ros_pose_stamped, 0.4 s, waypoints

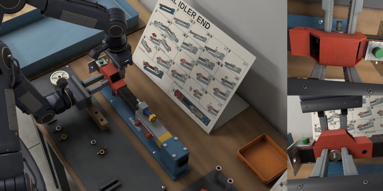R 494 85 77, 100 0 -2, 0 -100 0, 23. L 557 84 78, 0 0 -100, 0 100 0, 27. Base. Camera 54 -800 1206, 36 52 -78, 82 -57 0
right_pose: {position: {x: 0.4941, y: 0.0850, z: 0.0773}, orientation: {x: -0.714, y: -0.001, z: -0.700, w: 0.002}}
right_gripper: {position: 0.0228}
left_pose: {position: {x: 0.5566, y: 0.0839, z: 0.0782}, orientation: {x: -0.002, y: 1.000, z: -0.002, w: 0.001}}
left_gripper: {position: 0.0275}
base: {forward: 0.0000, left: 0.0000, turn_left: 0.000}

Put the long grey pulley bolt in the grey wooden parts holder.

right_pose: {position: {x: 0.4953, y: 0.0848, z: 0.0771}, orientation: {x: -0.715, y: -0.002, z: -0.699, w: 0.002}}
right_gripper: {position: 0.0000}
left_pose: {position: {x: 0.5564, y: 0.0842, z: 0.0783}, orientation: {x: -0.002, y: 1.000, z: -0.002, w: 0.000}}
left_gripper: {position: 0.0000}
base: {forward: 0.0000, left: -0.0001, turn_left: 0.000}
